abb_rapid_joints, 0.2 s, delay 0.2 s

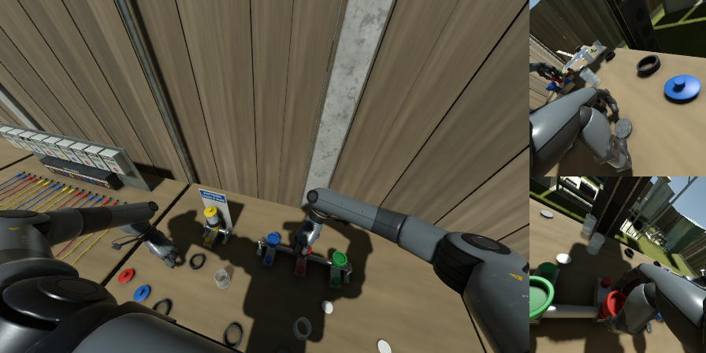R joints 63 30 -81 73 110 -76 -105, 475 -40 100, 1 -1 -100, -88 47 -1, 45, tips 16 16 123, 26 77 125, 6 79 124, -15 72 121. L joints 19 78 -64 72 135 -63 -133, 302 493 20, -1 -2 -100, 18 98 -2, 30, tips 18 -14 108, 27 -78 109, 6 -44 75, -13 -40 67. Torso joints 836. Base. Camera 130 24 776, 70 21 -68, 29 -96 0
T_ROB_R: MoveAbsJ [62.5,29.6,-81.1,73.2,110.3,-76.4,-105.0], vmax, fine, tool0;
T_ROB_R: g_MoveTo 45.0;
T_ROB_R: Set_thumb [15.9,16.2,123.4];
T_ROB_R: Set_index [26.3,76.7,124.8];
T_ROB_R: Set_middle [5.6,78.7,124.5];
T_ROB_R: Set_ring [-14.8,71.9,121.1];
T_ROB_L: MoveAbsJ [19.1,78.1,-64.4,71.6,135.4,-63.4,-132.6], vmax, fine, tool0;
T_ROB_L: g_MoveTo 29.9;
T_ROB_L: Set_thumb [17.5,-14.5,108.2];
T_ROB_L: Set_index [26.8,-78.0,108.9];
T_ROB_L: Set_middle [5.6,-43.7,74.7];
T_ROB_L: Set_ring [-13.1,-40.2,66.7];
Set_torso [836.0];
Set_base [0.0,0.0,0.0];

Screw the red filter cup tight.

T_ROB_R: MoveAbsJ [57.5,45.9,-83.6,95.1,101.6,-42.1,-59.0], vmax, fine, tool0;
T_ROB_R: g_MoveTo 30.2;
T_ROB_R: Set_thumb [18.1,31.9,120.7];
T_ROB_R: Set_index [25.3,68.1,123.6];
T_ROB_R: Set_middle [5.6,73.1,123.4];
T_ROB_R: Set_ring [-15.2,71.8,121.1];
T_ROB_L: MoveAbsJ [19.2,77.8,-64.4,71.2,135.3,-63.5,-132.7], vmax, fine, tool0;
T_ROB_L: g_MoveTo 29.6;
T_ROB_L: Set_thumb [17.6,-14.2,108.2];
T_ROB_L: Set_index [26.5,-77.5,109.1];
T_ROB_L: Set_middle [5.6,-43.8,74.8];
T_ROB_L: Set_ring [-13.1,-40.2,66.8];
